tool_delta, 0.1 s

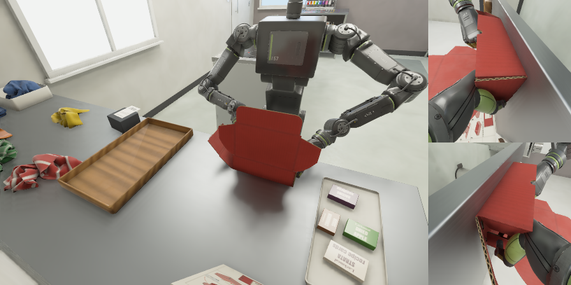R 71 557 637, -48 49 -72, 84 3 -54, 0, tips 15 35 107, 19 49 108, 6 45 62, -10 43 56, -22 42 51. L 258 568 546, -30 68 -67, 95 12 -30, 8, tips 13 -33 125, 21 -56 124, 4 -56 125, -13 -58 123, -27 -60 109. Base. Camera 1450, -3 60 80, 100 6 0

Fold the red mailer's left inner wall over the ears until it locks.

R510499505501499500500t500498500i500502501m500500501r500500500l501500501 L503502504501496499492t503489497i500499500m500502499r500505499l500501500
